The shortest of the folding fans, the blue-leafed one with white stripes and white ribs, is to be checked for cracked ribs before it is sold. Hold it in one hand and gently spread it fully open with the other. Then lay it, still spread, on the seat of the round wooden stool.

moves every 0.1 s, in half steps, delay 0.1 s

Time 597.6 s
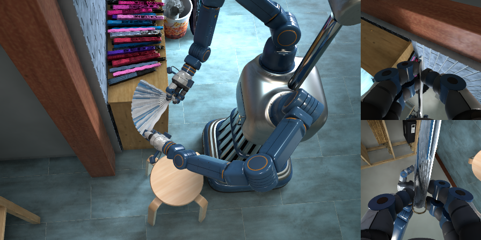C567 R508854426447542426546588516014t500480616i517517617m486515616e557767502 L485865389434543561444417498000t500511614i515490616m485490616e579799330

R482484498513528493500 L514482479491480487500
R485486498513526493500e527462443 L512482484491482487500
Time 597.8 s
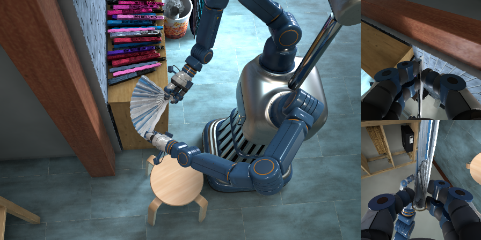C567 R506853426441546434550585516013t500480616i517516617m486515616e559762497 L487863386431548554441419495000t500511614i515490616m485490616e583799328

R489492500513524493500e533456415 L510482488491484487500
R490494498513522493500t500518488i497485490m497490494e548454383 L512482489491484487500
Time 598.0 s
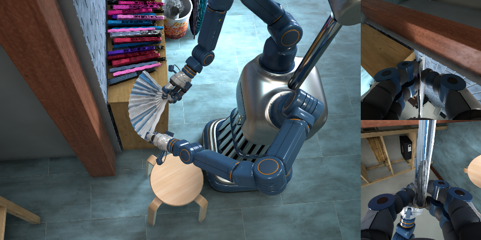C567 R505851426438550440552584515013t500480616i517516617m486515616e561758492 L488862385430552549438422495000t500511614i515490616m485489616e585796327

R486488497513520496500t500519487e563458364 L510480488491484490500
R486484497513520496500m498489494e571472364 L512482489491484490500
